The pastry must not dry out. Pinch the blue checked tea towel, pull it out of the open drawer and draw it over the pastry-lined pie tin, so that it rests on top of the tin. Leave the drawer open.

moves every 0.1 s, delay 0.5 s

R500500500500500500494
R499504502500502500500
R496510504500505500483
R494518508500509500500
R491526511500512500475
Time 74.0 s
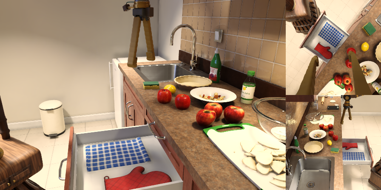C520 R499552491500600500550500586140

R489531513500514500500
R489533514500516500479
R489534514501517500500
R488534514501516500480
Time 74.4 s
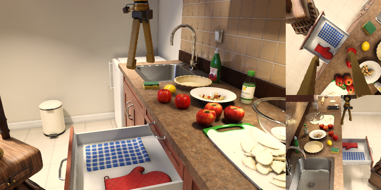C520 R498557493500600500557500582127

R488534515500516500500
R489535515500516500480
R489538514501516500500
R489542515501516500485
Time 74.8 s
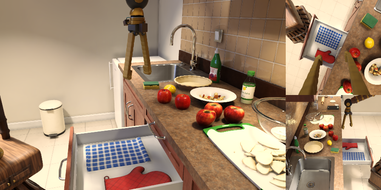C520 R493572499500600500575500566098

R491545514500514500500
R493547513500512500493
R496548511501509500500
R498548509501507499500
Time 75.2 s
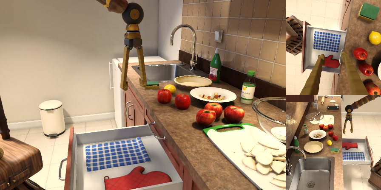C520 R488588505500600500589500546073

R500548507501504499500
R501549506
R503550505500501500500
R504549504
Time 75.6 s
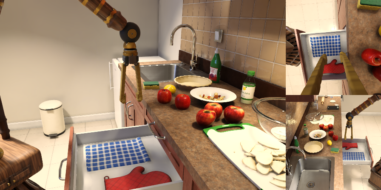C520 R485609511499600500596501528060

R505549504
R506549504
R507549504
R508548503
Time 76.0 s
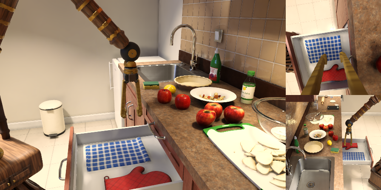C520 R485631514499600500597501524060

R508546502
R506542501
R503534501
R502525501
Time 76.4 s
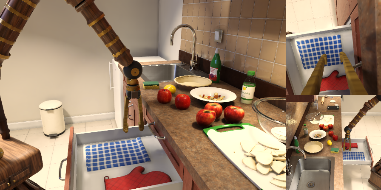C520 R488654516499600500597501524060

R501514500
R500505500
R500500500
hold
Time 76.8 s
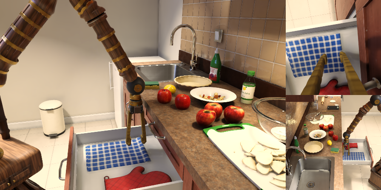C520 R491672516499600500597501524060

hold
R500501500
R499504500
R499505500
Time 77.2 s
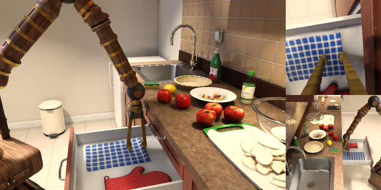C520 R491676517500600500597500524060

R499505500
R499505500
R500505500
R500505500
R499506500
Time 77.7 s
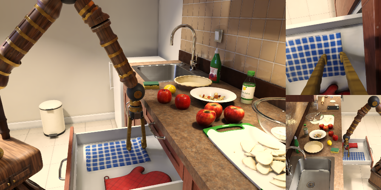C520 R491678517500600500597500524060

R500499500
hold
hold
hold
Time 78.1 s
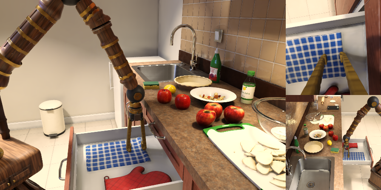C520 R491680517500600500597500524060

hold
hold
R500501500
R500502500
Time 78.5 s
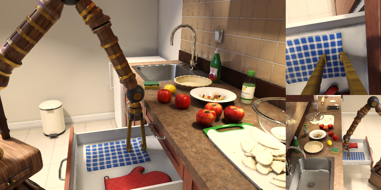C520 R491679517500600500597500524060

hold
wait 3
R500502500
hold
R500502500500500500490
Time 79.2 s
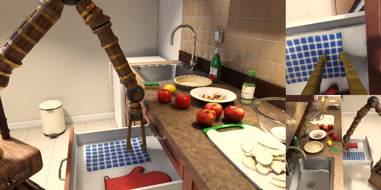C520 R491680517500600500597500524060

R500502501500500501490
R500502501500500501490
R500503500
hold
R499502500500500501490
R498503500500500501490
R499503500500500501490
